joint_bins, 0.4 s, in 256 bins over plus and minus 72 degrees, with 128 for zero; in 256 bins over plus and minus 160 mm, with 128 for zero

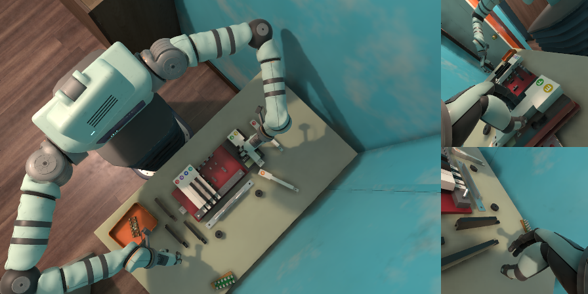R joints 102 77 -110 116 56 -37 78, 536 -218 55, 2 1 -100, 92 38 2, 26, tips 13 20 105, 20 58 106, 6 59 106. L joints 53 81 -50 105 142 -67 -52, 458 254 58, 0 -10 -99, 0 99 -10, 21, tips 13 -23 104, 20 -56 105, 6 -56 105. Torso joints 165. Base. Camera 477 69 1208, -8 10 -99, 71 71 1

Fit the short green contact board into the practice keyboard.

131 102 132 93 149 120 134 80 128 128 128 128 128 128 128 128 128 128 129 128 129 128 128 128 18 128 128 128 128 128 128 128 128 128 127 128 128 128
